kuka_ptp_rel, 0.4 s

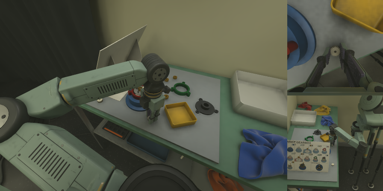R joints -87 102 69 136 66 95 -14, 519 85 34, 0 0 -100, -62 -79 0, 23. Torso joints 576. Base. Head 18 45. Camera 233 25 458, 67 22 -71, 31 -95 0

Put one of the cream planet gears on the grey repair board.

GRIP(35.4)
